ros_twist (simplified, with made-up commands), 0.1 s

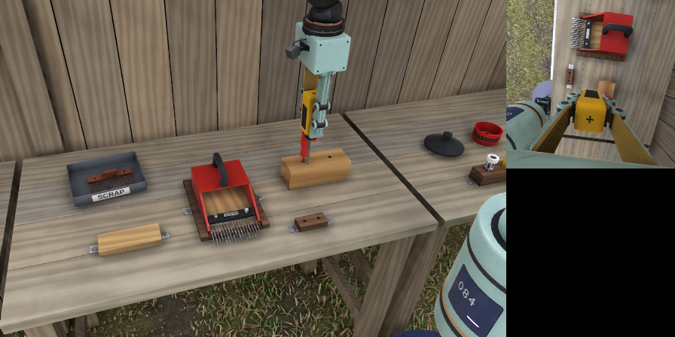R 359 -440 247, -2 0 -100, 0 -100 0, 41. Base. Camera 807 396 825, -26 -74 -61, -95 31 3

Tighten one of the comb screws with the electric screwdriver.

twist: {linear: {x: 0.222, y: 0.049, z: -0.025}, angular: {x: 0.00, y: 0.00, z: 0.00}}
gripper: {position: 0.031}
cmd_vel: {linear: {x: 0.000, y: 0.000}, angular: {z: 0.00}}
